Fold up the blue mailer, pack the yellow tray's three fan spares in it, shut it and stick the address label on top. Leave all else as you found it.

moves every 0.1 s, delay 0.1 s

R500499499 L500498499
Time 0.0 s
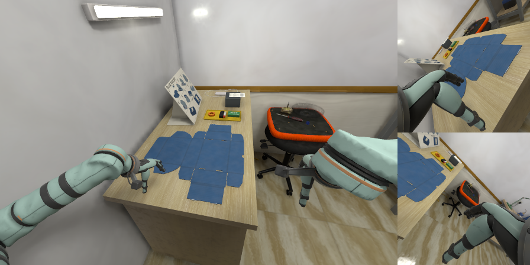C535 R555582309500600500545500589080t513490603i518589604m503590605e606526247 L450608341500600500455500411081t513510603i518411604m503411605e379579279 E527526

B500495506
R501498498 B502484519
R503498497 B504470537
B506458551
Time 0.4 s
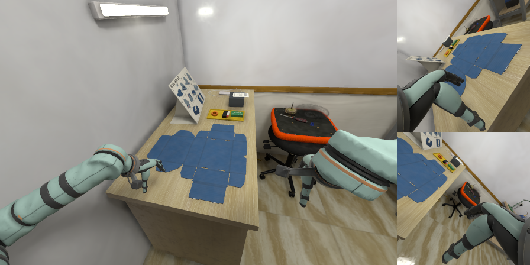C536 R556582309501600499545500589080t513490603i518589604m503590605e609526246 L451609341501600500455500411081t513510603i518411604m503411605e382579278 E527526

B507451559
B507450560
B507455555
B505465543
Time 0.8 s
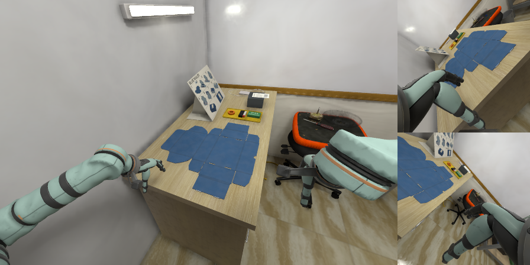C535 R555582310500600500545500589080t513490603i518589604m503590605e605526248 L449608342500600500455500411081t513510603i518411604m503411605e378579280 E527526

B503479527
B502492511
B503493509
B506485518
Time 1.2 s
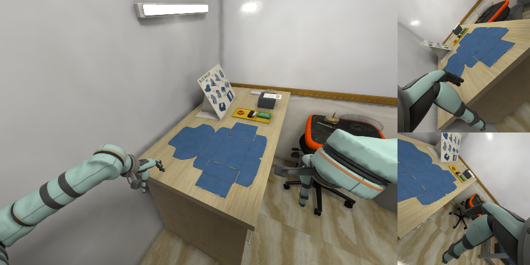C535 R555582310500600500545500590080t513490603i518589604m503590605e607526247 L450608341500600500455500411081t513510603i518411604m503411605e380579278 E527526

B511474531
B516465542
B520457552
B523451560
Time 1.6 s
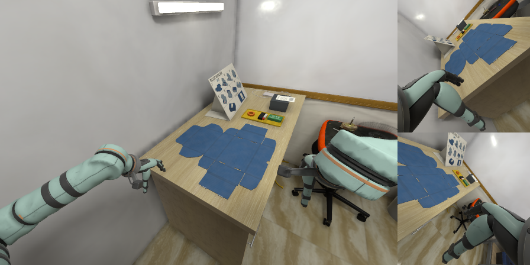C535 R556582310500600500545500589080t513490603i518589604m503590605e607526247 L450608341500600500455500411081t513510603i518411604m503411605e380579280 E527526

B525446566
B527443570
B528441573
B529440573
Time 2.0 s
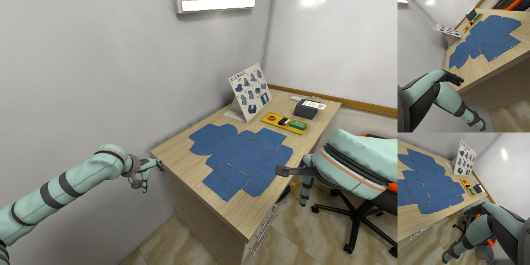C535 R555582310500600500545500589080t513490603i518589604m503590605e607526248 L450608342500600500455500411081t513510603i518411604m503411605e380579279 E527526

B528441572
B527444569
B525448564
B522454556
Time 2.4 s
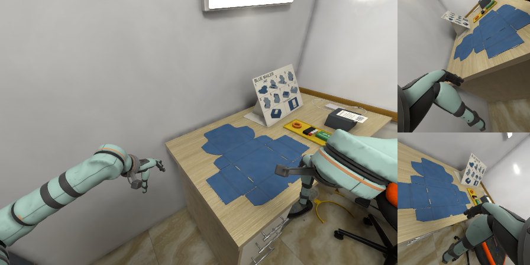C535 R555582310500600500545500589080t513490603i518589604m503590605e605526248 L449608342500600500455500411081t513510603i518411604m503411605e378579279 E527526

B518461548
L498499499 B514469538
B510477527
B505487515
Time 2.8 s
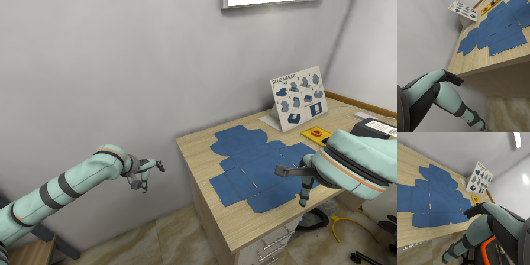C535 R554582309500600500545500589080t513490603i518589604m503590605e605526247 L449608341500600500455500411081t513510603i518411604m503411605e378579279 E527526

B501494508
B499491511
B499479523
B499466536
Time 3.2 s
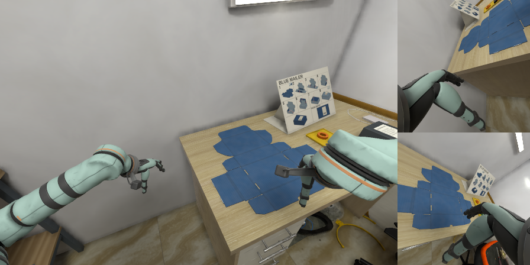C536 R555581309501600499545500590080t513490603i518589604m503590605e609526246 L450609341501600499455500411081t513510603i518411604m503411605e382579277 E527526

B499455548
B500447557
B500441564
B500438568
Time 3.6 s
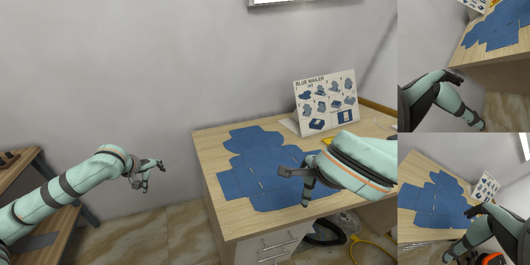C535 R555582309500600500545500589080t513490603i518589604m503590605e607526247 L450608341500600500455500411081t513510603i518411604m503411605e379579279 E527526

B500438568
B500441565
B500446559
B500454550
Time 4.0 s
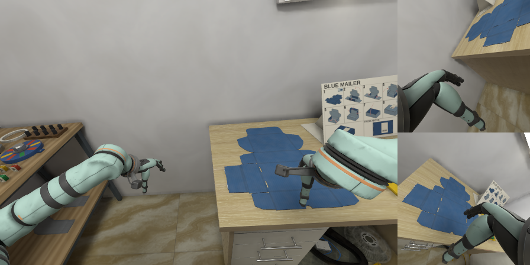C535 R555582310500600500545500589080t513490603i518589604m503590605e606526248 L449608342500600500455500411081t513510603i518411604m503411605e379579280 E527526

B500463539
B499475527
B499488513
B501494505
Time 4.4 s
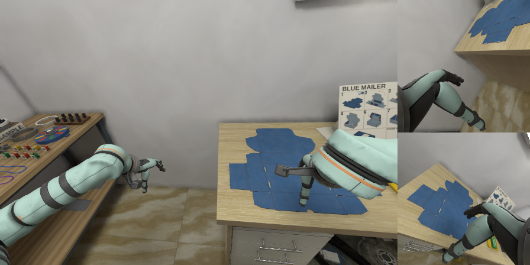C535 R554582310500600500545500589080t513490603i518589604m503590605e604526248 L449608342500600500455500411081t513510603i518411604m503411605e378579279 E527526

B505489508
B509477515
B513466522
B516456528
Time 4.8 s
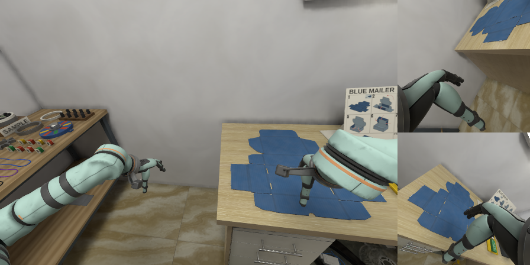C536 R556582309501600499545500589080t513490603i518589604m503590605e609526246 L451609341500600500455500411081t513510603i518411604m503411605e382579279 E527526

B519449533
B521444537
B523441539
B523441539
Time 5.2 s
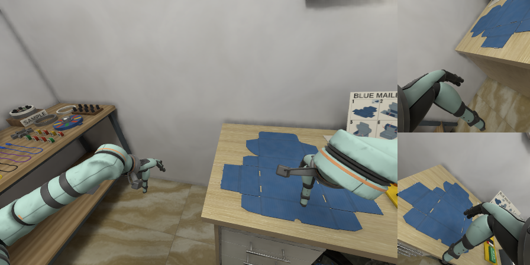C535 R555582310500600500545500589080t513490603i518589604m503590605e607526248 L450608341500600500455500411081t513510603i518411604m503411605e380579279 E527526

B523443538
B521446536
B518451532
B515459526
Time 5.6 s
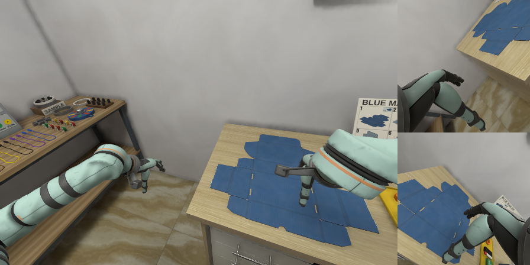C535 R554582310500600500545500589080t513490603i518589604m503590605e605526247 L449608341500600500455500411081t513510603i518411604m503411605e378579279 E527526

B512469520
B508480514
B503491506
hold
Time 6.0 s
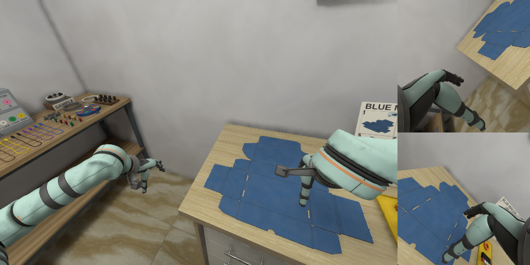C535 R554582309500600500545500589080t513490603i518589604m503590605e604526247 L449608341500600500455500411081t513510603i518411604m503411605e377579278 E527526

hold
hold
hold
hold
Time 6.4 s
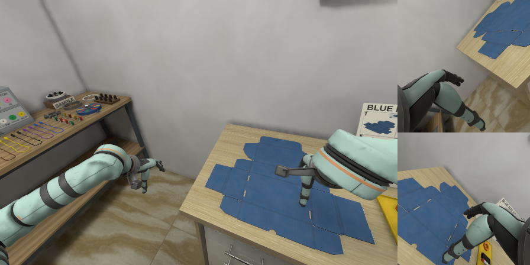C535 R555582310500600500545500589080t513490603i518589604m503590605e607526247 L450608341500600500455500411081t513510603i518411604m503411605e380579279 E527526

hold
hold
hold
R500496498 L500496499e498493502
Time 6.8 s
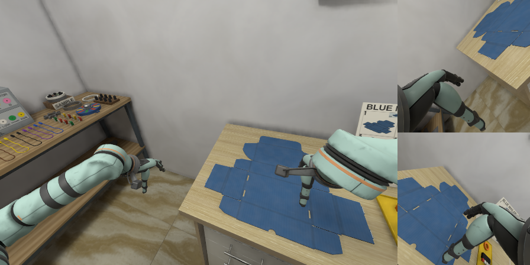C535 R555582309500600500545500589080t513490603i518589604m503590605e606526247 L450608341500600500455500411081t513510603i518411604m503411605e379579279 E527526

R501490498e496483497 L501489498e494471504
R501481498501500500500e492468494 L501481498501500500500e491451504
R500474497e490462492 L500474498e493443504
R499473497e490463493 L499473497e496444505
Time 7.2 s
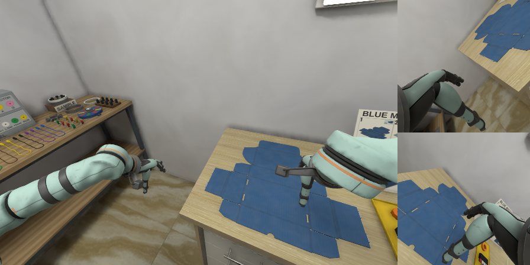C534 R556582312501600500545499589080t513490603i518589604m503590605e605521247 L452608345500600501455501411081t513510603i518411604m503411605e378568284 E527526

R500475499e491466494 L499474498e498447505
R501479500e492470495 L500478500e500453505
R502487500e493477497 L501486500499500500500e502464505
R502495500499500500500e495487500 Le501474505
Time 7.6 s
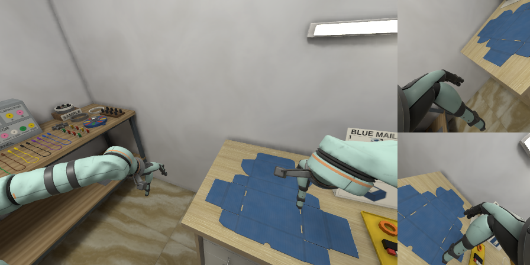C532 R559585318500600500545500589080t513490603i518589604m503590605e604519250 L454611350500600500455500411081t513510603i518411604m503411605e380559291 E527526

Re497496501
hold
hold
hold
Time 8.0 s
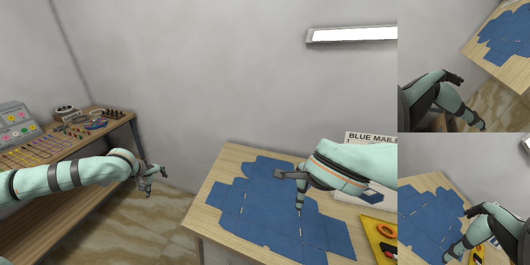C532 R560585318501600499545501589080t513490603i518589604m503590605e604519250 L454612350500600500455500411081t513510603i518411604m503411605e380556292 E527526

E499501
R500498498 E484509
E455524
E421542
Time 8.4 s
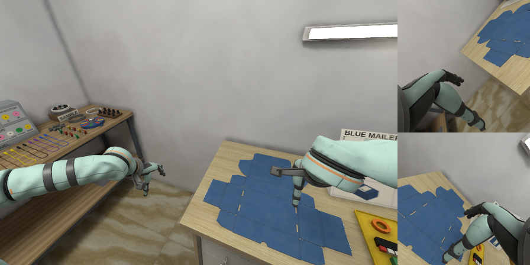C534 R554584322501600499539500592080t513490603i518589604m503590605e602518258 L447611348500600500461500408081t513510603i518411604m503411605e377555285 E523528

E395556
E385561
E395556
L501498499 E422541
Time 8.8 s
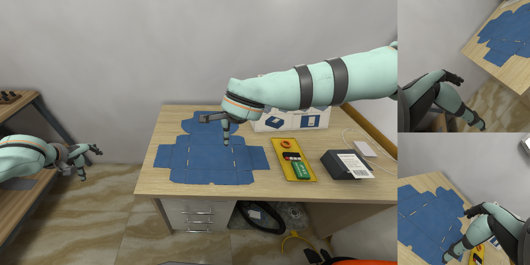C548 R505579340501600500494500600080t513490603i518589604m503590605e577512304 L398606316500600500505500400081t513510603i518411604m503411605e363550228 E497542

hold
hold
hold
hold
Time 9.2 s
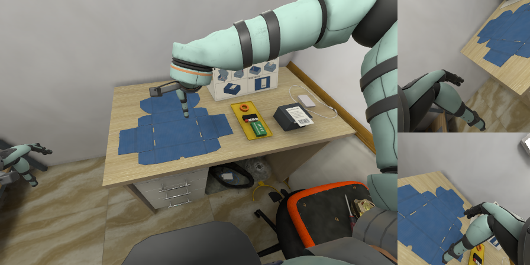C553 R489578342501600500479500598080t513490603i518589604m503590605e565511316 L386604301500600500520500402081t513510603i518411604m503411605e365549209 E488547

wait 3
Lt503499501i500498499
Lt526483502i501492496m500494499
Lt547457492i503479488m500485496
Lt546434476i504472481m500471488
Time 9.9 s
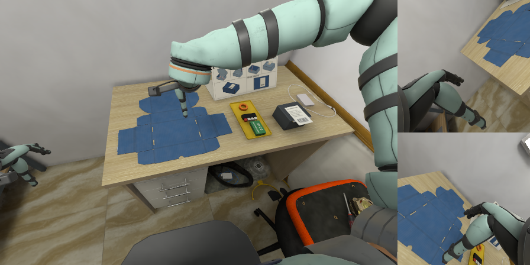C553 R488578342501600500479500598080t513490603i518589604m503590605e565511316 L386604301500600500521500402081t528503605i518409603m503407605e365549209 E488547

Lt518424462i504475481m500471486
Lt490439465m500480488
Lm500491492
Lt489489494i500501500m500495495
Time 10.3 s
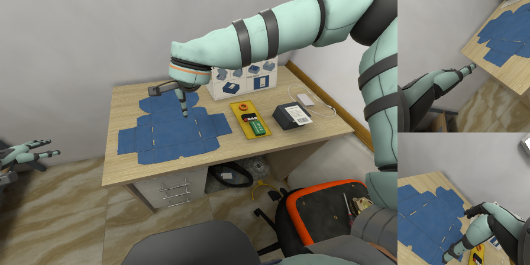C553 R488578342501600500479500598080t513490603i518589604m503590605e565511316 L386604301500600500521500402031t559422567i522381584m503376591e365549209 E488547

Lt495501504i501507507m500513509
Lt493509511i501516513m501562515
Lt486513513i502519514m501589486
Lt480515510i502515510m501572456
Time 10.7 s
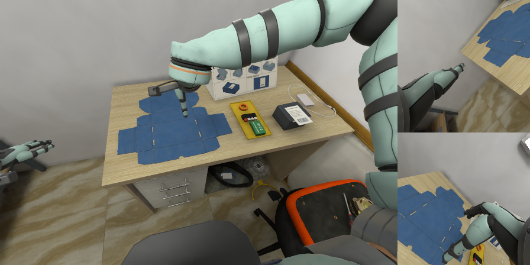C553 R488578342501600500479500598080t513490603i518589604m503590605e565511316 L386604301500600500521500402006t547421572i523391593m504413606e365549209 E488547

Lt484509505i501509505m501534454
Lt490506502i500508504m500506476
Lt496502500
Lt499502500m500500495
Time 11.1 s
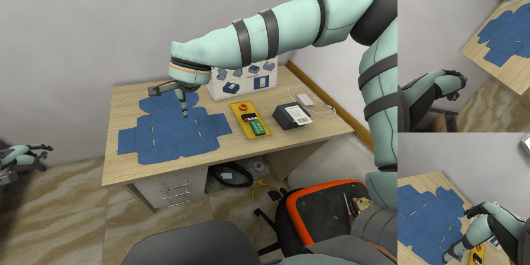C553 R488578342501600500479500598080t513490603i518589604m503590605e565511316 L386604301500600500521500402000t528432579i524405601m505467558e365549209 E488547

Lt500502500
L498498503501501500500
L494498510503502501500e501517504
L490499517505503501500e502530505
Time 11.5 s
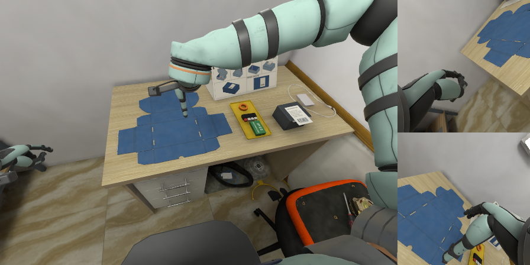C553 R488578342501600500479500598080t513490603i518589604m503590605e565511316 L385604303500600501519501402000t528434579i524408602m505467554e365552210 E488547

L488502523506504502500e505541510
L487506529507506502500e509550515
L489511533507508502500e515556521
L495518537506509501500e522560529
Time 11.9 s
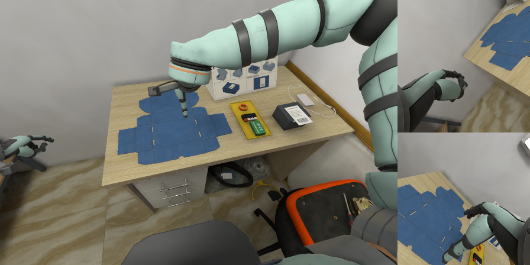C553 R488578342501600500479500598080t513490603i518589604m503590605e565511316 L380607314499600510512510401000t528435579i524408602m505467554e369572216 E488547

L506525540505511501500e530560537
L519531543504514500500e538557543
L533534544503516500500e546550548
L548533544503519500500e551541548
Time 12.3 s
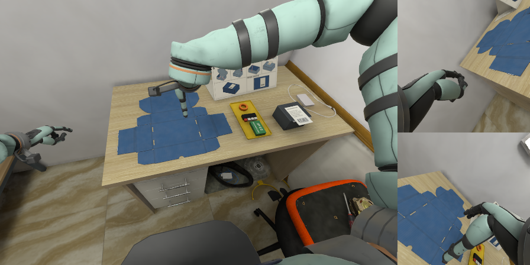C553 R489578342501600500479500598080t513490603i518589604m503590605e565511316 L384619333502599516493516402000t528435579i524408602m505467554e385596234 E488547

L560530541503520500500e553531547
L566525536503520499500e552522542
L566518529503520499500e547513536
L559512521503517500500e540507529
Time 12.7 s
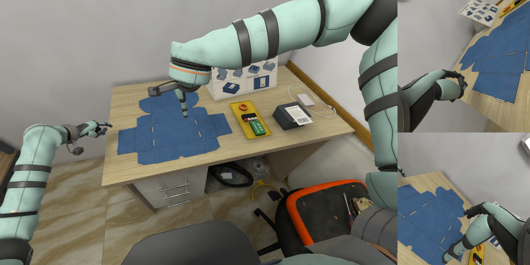C553 R488578341501600500479500598080t513490603i518589604m503590605e565511316 L410632350508598518464520409000t528435579i524408602m505467554e406606252 E488547

L546507514502513500500e530503520
L529503507502508500500e518501513
L513500502
hold
